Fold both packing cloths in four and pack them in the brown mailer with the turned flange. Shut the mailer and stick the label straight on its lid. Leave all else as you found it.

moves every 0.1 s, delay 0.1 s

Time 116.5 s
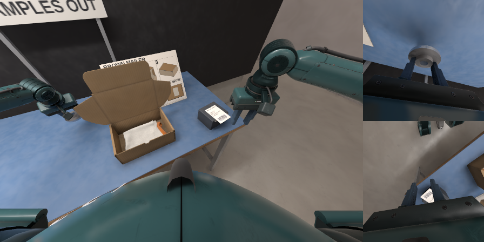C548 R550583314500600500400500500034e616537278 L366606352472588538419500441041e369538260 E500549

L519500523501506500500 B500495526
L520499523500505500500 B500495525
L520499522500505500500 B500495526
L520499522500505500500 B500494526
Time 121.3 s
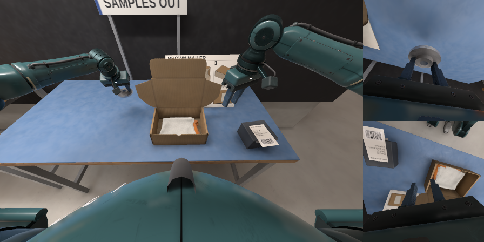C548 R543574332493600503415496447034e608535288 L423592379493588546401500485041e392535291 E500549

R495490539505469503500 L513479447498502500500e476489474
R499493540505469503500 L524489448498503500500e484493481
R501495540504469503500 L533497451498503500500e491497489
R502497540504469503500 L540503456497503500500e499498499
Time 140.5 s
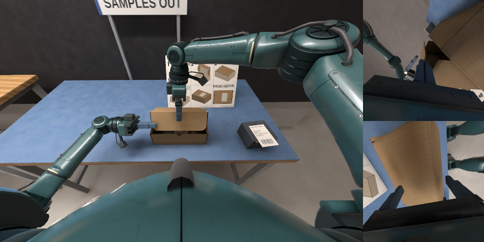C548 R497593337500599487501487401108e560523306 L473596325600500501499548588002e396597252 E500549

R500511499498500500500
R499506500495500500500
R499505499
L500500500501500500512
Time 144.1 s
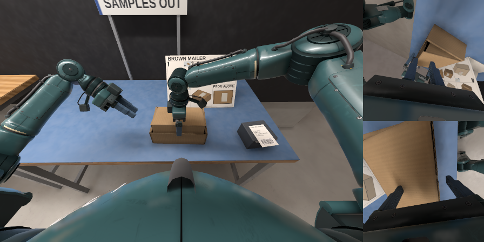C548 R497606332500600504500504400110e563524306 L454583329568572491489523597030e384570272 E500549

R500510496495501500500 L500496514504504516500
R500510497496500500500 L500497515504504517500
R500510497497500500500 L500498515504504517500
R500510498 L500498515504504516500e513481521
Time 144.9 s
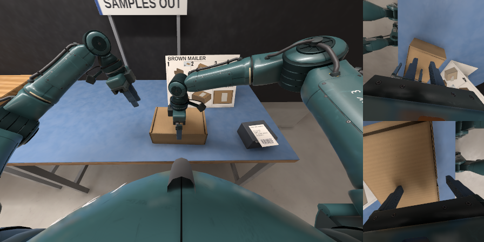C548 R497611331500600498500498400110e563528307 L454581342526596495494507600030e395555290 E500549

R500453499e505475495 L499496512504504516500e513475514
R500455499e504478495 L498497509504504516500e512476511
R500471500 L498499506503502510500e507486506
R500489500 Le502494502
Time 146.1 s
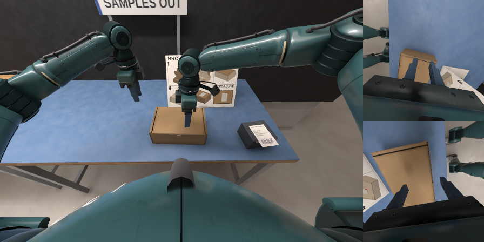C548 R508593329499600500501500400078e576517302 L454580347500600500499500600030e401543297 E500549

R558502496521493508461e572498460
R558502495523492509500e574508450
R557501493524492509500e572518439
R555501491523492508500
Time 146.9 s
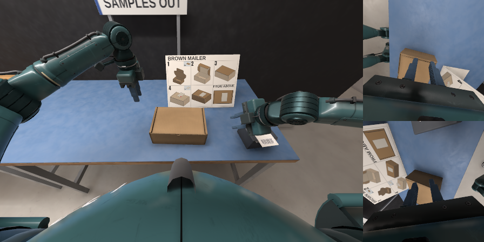C548 R554594323472580553513558420030e629530253 L454580347500600500499500600030e401544297 E500549

R540501490517495506500
R536501491515495505500e496514439
R532501491513495505500e494503452
R528502492511497503500
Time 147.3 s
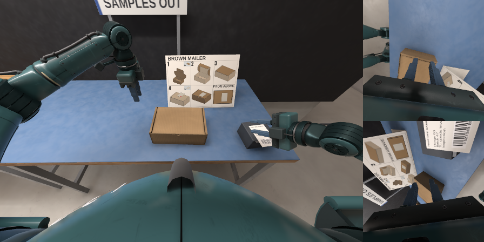C548 R570594319459561568513577438030e632543220 L454580347500600500499500600030e401544297 E500549

R523501493510498502500
R521502493508498501500e492511474
R520502493508498502500
R518502493508497503500
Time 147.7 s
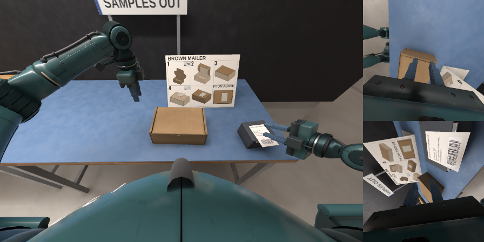C548 R580595315454549574511586450030e629544207 L454580347500600500499500600030e401543297 E500549

R518502492508497503500
R528504486512496504500
R539506479518494506500
R539506477520493507500
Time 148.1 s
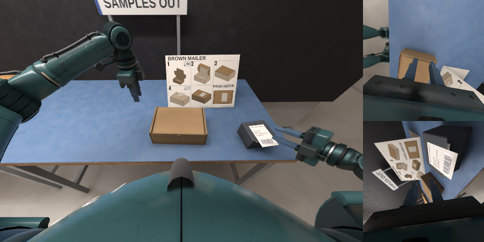C548 R589596311448536577508592462030e620563195 L454580347500600500499500600030e401544296 E500549

R533504481517494506500e460556503
R520503488510496503500e470542509
R508502495e485521507
hold
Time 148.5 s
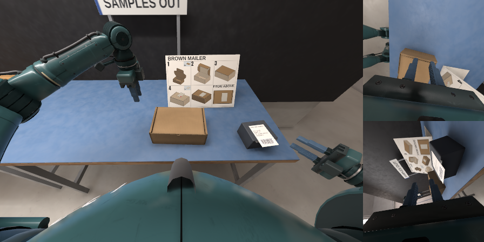C548 R602597304440512579501599486030e603587193 L454580347500600500499500600030e401544297 E500549

hold
R501507500498500500500
R501513499496500499500
R501520499495500499500
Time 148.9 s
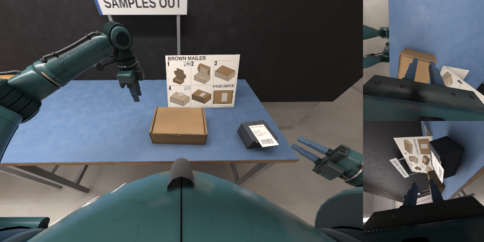C548 R603598304439513578502599485030e602588194 L454580347500600500499500600030e401544297 E500549

R500524500495500499500
R496524504495500500500
R492521509495500499500
R488515515495500499500
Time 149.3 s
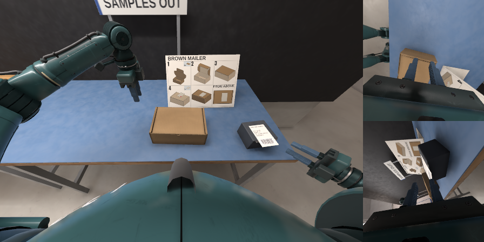C548 R602607304439519577503598479030e602588195 L454580347500600500499500600030e401544297 E500549

R487510517495500499500e503505511
R488506515495500499500e497510511
R491505511496500500500e492513510
R495503506497500500500e493509507
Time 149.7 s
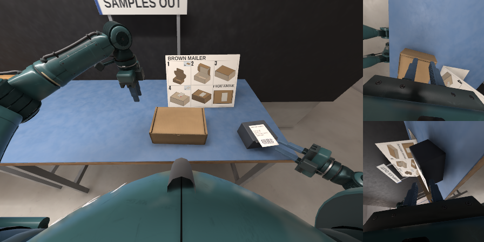C548 R597612310439525576504596472030e603590199 L454579347500600500499500600030e401543297 E500549

Re497504502
hold
R500500500500500500482
hold
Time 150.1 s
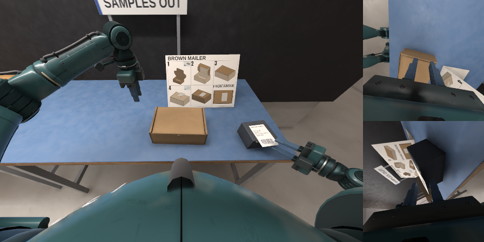C548 R596613312439527575504595469030e601593201 L454579347500600500499500600030e401543297 E500549

hold
hold
R500499500500500500488
R500497500e503496498
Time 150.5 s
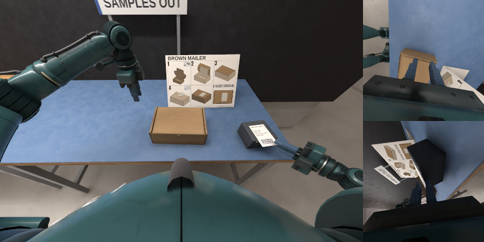C548 R596613312439527575504595469012e601593201 L454579347500600500499500600030e401543297 E500549

R500494500e506493497
Re505494497
R500496498
R500487496e508489493
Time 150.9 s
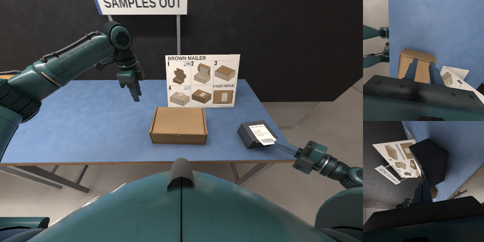C548 R596611312440527575504595469000e603591200 L454580347500600500499500600030e401543297 E500549

R500475495498501499500
R497462498494505498500
R491454502489509496500e530452487
R481457512487510496500e543435500
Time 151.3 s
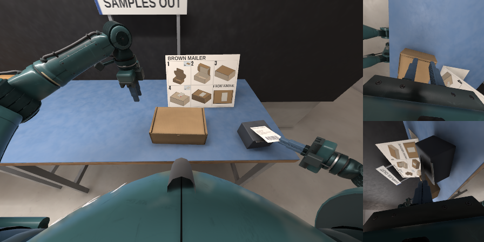C548 R596602310442531576504594465000e608584196 L454579347500600500499500600030e401543297 E500549

R473465521487509496500e548426520
R470473525489508497500e541433535
R469478524490507498500
R470481523490508499500
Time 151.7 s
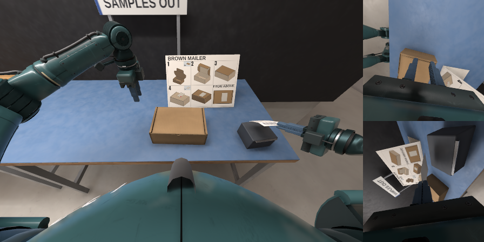C548 R587587317456549575505585448000e626556203 L454580347500600500499500600030e401543297 E500549

R470479525489509498500
R469477527487510497500 L501500500
R467475530487511496500 L507499501e504494503
R464478528488511497500 L514499502500501500500e509491506
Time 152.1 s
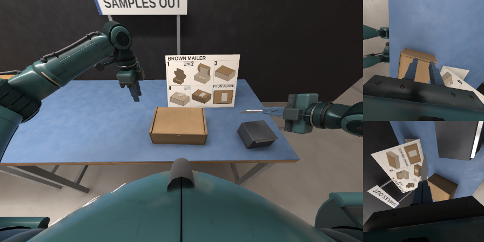C548 R574579328467562571502575434000e633542226 L454579347500600500499500600030e401544297 E500549

R458493518498505499500 L523497502e514491508
R453510505509499501500 L528497502500501500500
R449520497514495502500 L531496502500501500500
R448520496516494503500 L531496503500501500500
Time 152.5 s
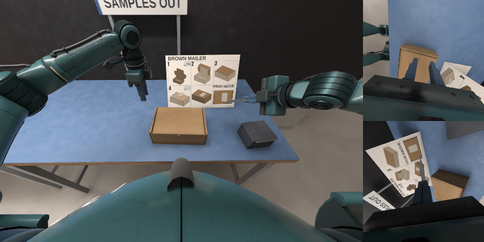C548 R558575336475566571499573432000e630530251 L462579348500600500500500600030e407541300 E500549

R447521496516494503500 L531497504500501500500
R448520496516494503500e477518548 L531497504500501500500
R449519497516494503500 L531496503
R449518497516494503500 L529496503501501500500
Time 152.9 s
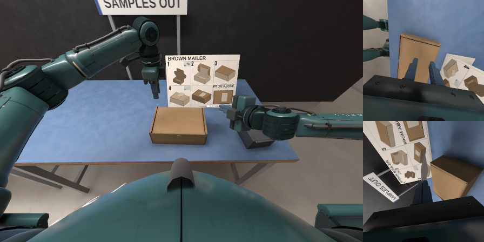C548 R536584335467547582501587451000e623535269 L475577349500600500502500600030e417539304 E500549

R449519496516494503500 L525497503
R450518496516495503500e460540535 L519498502500501499500
R458514497516495502500 L510499501
R468509497515495502500
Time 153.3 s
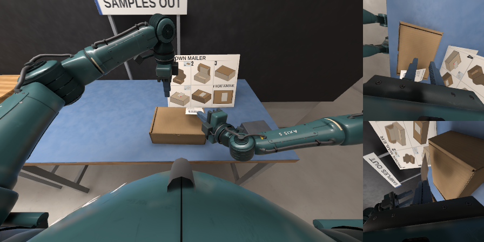C548 R515591334458526587500596472000e608550286 L486576350500600500503500600030e426538307 E500549

R483505498510496501500
hold
hold
hold
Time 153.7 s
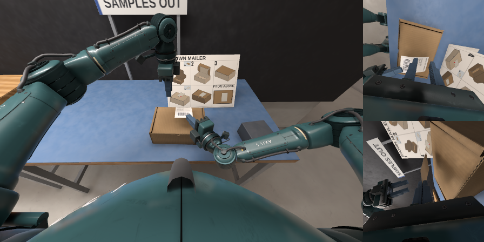C548 R506594333453512588500599486000e601558290 L487576350500600500503500600030e427538307 E500549

hold
R500504500 L506507501500500501477
R499509500500501500500 L513514502
R499515499 L520522504
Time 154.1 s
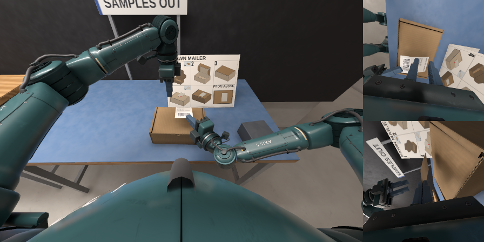C548 R506595333453512588500599486000e601558290 L488578351500600500503500600020e428538307 E500549

R499518499500501500500e494510501 L523526505
R499520499e493510501 L523531504
R498519499e493511500 L521533504
R499516499500501500500e495510499 L516536504
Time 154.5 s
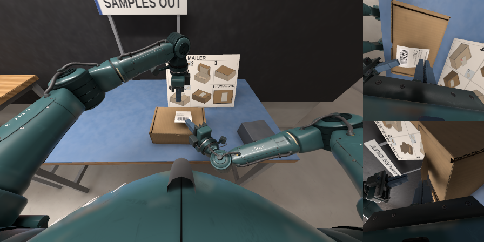C548 R505602332454512588500599486000e598562290 L497589352499600500503500600004e436543308 E500549

R499512499e495507500 L511536502
R500507500 L506531501
R500503500 L503525501
L501521501
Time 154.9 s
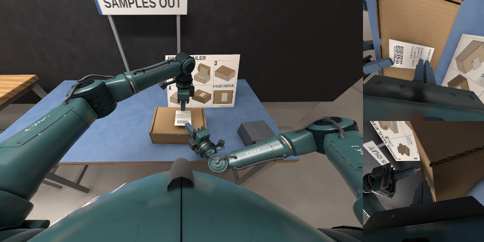C548 R505606332455512589499599487000e597566290 L501603353499600500503500600004e442549307 E500549

L500519500
L500514500e499503499
R500500500500500500510 L500509500
L500505500
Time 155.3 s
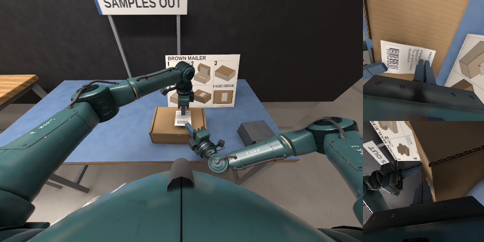C548 R505606332455512589500599486002e597566290 L502609353500600500503500600004e443553307 E500549

hold
hold
R501500499
R503499495
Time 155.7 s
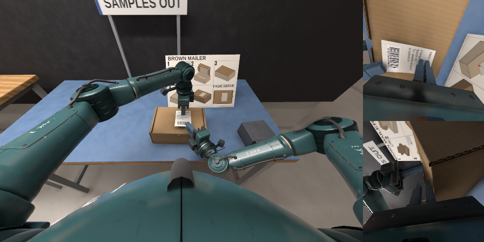C548 R505606332455512589500599487010e597566290 L502609354500600500503500600004e443552307 E500549

R506499490
R509498484 L500505500500500500500
R512497481 L500504499500500500516
R521495486e519492488 L500497495
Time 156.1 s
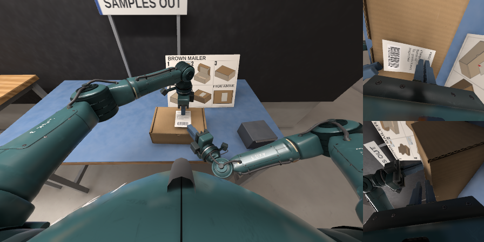C548 R508605327455512589500599486010e599566288 L502609354500600500503500600004e442552307 E500549

R530493493e527484484 L500491487500500500526
R535491499e530480480 L499488470
R535492503500500500530 L498492457
R535492507e530484470 L498503466
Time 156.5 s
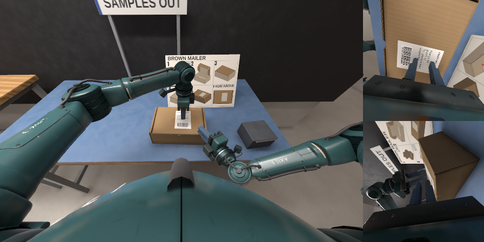C548 R520603324455512589499599486010e609561281 L501606345500600501503499600030e437552307 E500549

R535493509e529486467 L499511485
R535493511 L500513496
R533492512 L500511499
R527493511 L500506500
